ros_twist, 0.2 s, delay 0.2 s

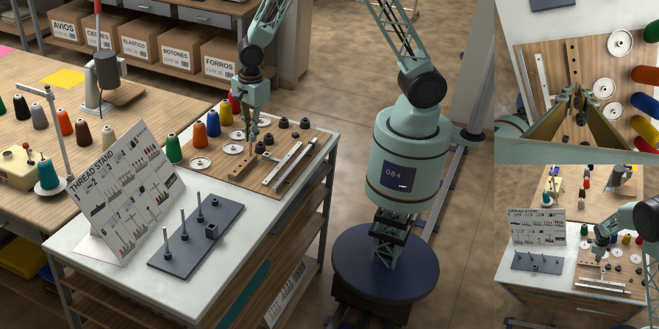R 358 -521 123, 0 0 -100, -26 -97 0, 8. Camera 1784 256 1155, -71 -40 -58, -48 88 0

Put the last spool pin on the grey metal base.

twist: {linear: {x: 0.055, y: 0.002, z: 0.179}, angular: {x: 0.00, y: 0.00, z: -0.09}}
gripper: {position: 0.000}
